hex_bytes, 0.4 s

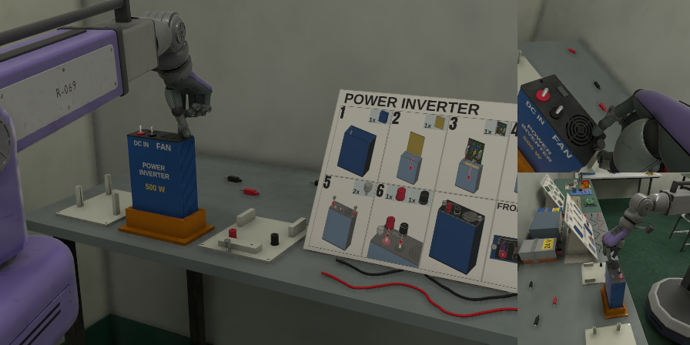R -153 324 1337, 0 100 0, 27 0 96, 0, tips 5 40 122, 26 64 122, 6 37 81, -8 30 75, -17 32 64. Base. Camera 535, -1 29 96, 100 2 0

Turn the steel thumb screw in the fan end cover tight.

800800800800800800FFF87F84A7E67C77A57E1800800800800800800800800800800800800
